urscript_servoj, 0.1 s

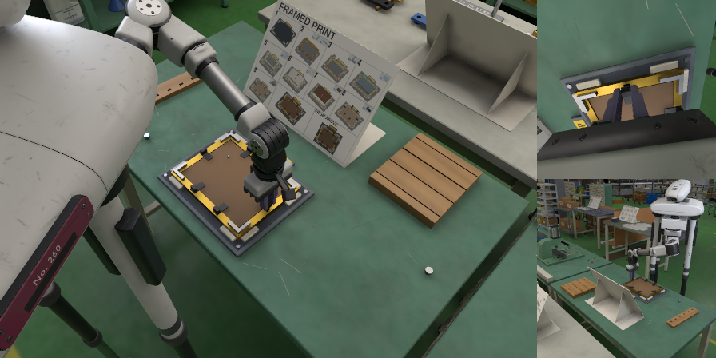R joints -11 100 107 133 94 71 -1, 449 -275 61, 0 0 -100, -86 51 0, 17. Torso joints 672. Base. Camera -121 -432 931, 58 16 -80, 28 -96 1
servoj([-0.1908, 1.7370, 1.8599, 2.3181, 1.6398, 1.2443, -0.0099])
rq_move(216)
set_torso([0.672])
set_base([0.000, 0.000, 0.0000])

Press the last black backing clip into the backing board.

servoj([-0.1877, 1.7261, 1.8803, 2.3160, 1.6619, 1.2364, -0.0236])
rq_move(255)
set_base([0.000, 0.000, -0.0001])
